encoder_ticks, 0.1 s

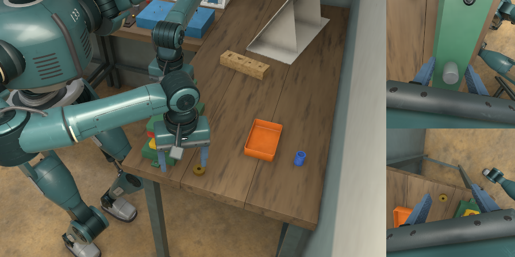R joints 98 17 -91 71 -82 94 -78, 540 -67 151, -1 1 -100, -74 -67 0, 80. L joints 111 38 -106 119 -77 81 -1, 374 121 125, 0 1 -100, -98 -21 0, 58. Torso joints 318. Base. Camera 845 -474 765, -40 59 -70, 84 55 -2
3165,2238,1014,2851,1110,3117,1158,80,3309,2481,847,3399,1177,2965,2041,58,318,0,0,2048

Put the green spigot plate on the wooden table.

3164,2241,1014,2856,1109,3115,1160,80,3327,2480,848,3396,1194,2971,2037,46,320,0,0,2048
